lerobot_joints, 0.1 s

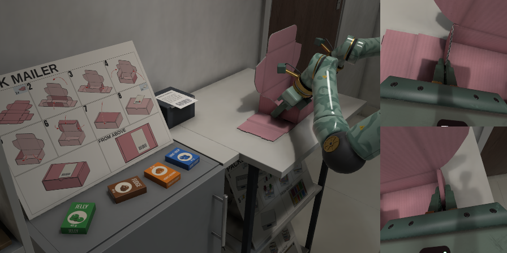R joints 65 31 -75 108 49 -96 102, 573 -110 44, 69 1 -72, 2 -100 0, 9. L joints 44 18 -49 106 49 -113 88, 548 98 19, 57 1 -82, 1 -100 0, 2. Torso joints 280. Base. Camera 72 1045 542, 58 -65 -49, -75 -66 -1
{"right_j1.pos": 65.2, "right_j2.pos": 31.0, "right_j3.pos": -75.1, "right_j4.pos": 107.9, "right_j5.pos": 49.0, "right_j6.pos": -96.5, "right_j7.pos": 101.6, "right_grip.pos": 8, "left_j1.pos": 44.2, "left_j2.pos": 18.0, "left_j3.pos": -49.0, "left_j4.pos": 105.9, "left_j5.pos": 48.5, "left_j6.pos": -112.9, "left_j7.pos": 88.2, "left_grip.pos": 2, "t1.pos": 279.6, "forward.pos": 0.0, "left.pos": 0.0, "turn_left.pos": 0.0}

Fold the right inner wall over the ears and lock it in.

{"right_j1.pos": 64.9, "right_j2.pos": 30.2, "right_j3.pos": -75.5, "right_j4.pos": 105.6, "right_j5.pos": 48.9, "right_j6.pos": -95.0, "right_j7.pos": 101.0, "right_grip.pos": 7, "left_j1.pos": 44.1, "left_j2.pos": 18.2, "left_j3.pos": -49.5, "left_j4.pos": 105.1, "left_j5.pos": 48.0, "left_j6.pos": -111.4, "left_j7.pos": 87.4, "left_grip.pos": 0, "t1.pos": 278.1, "forward.pos": 0.0, "left.pos": 0.1, "turn_left.pos": 0.0}
